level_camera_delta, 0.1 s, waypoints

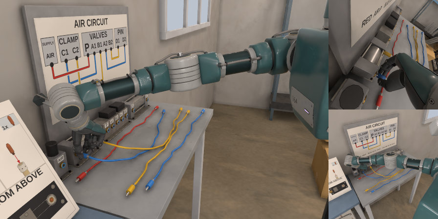R -243 407 669, -17 99 -3, 36 9 93, 10, tips 14 34 124, 24 59 125, 7 60 124, -10 43 56, -22 42 51. Base. Camera 454, 0 37 93, 100 0 0

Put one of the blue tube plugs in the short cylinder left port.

R498500501500499501502t500500500i500502500m500501500r501499501l501499501 B500500500
